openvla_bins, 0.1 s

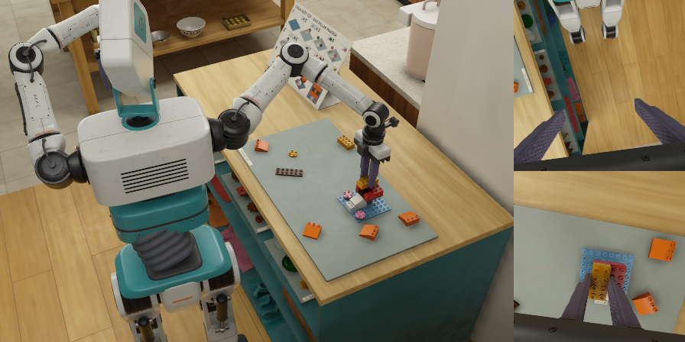R 360 27 1850, 3 74 67, 44 59 -68, 30. L -412 -288 1833, 3 74 67, -95 23 -22, 128. Base. Camera 2165, -3 -75 -67

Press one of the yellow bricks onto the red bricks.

128 129 129 129 127 128 0 128 128 128 128 128 128 255 128 128 128
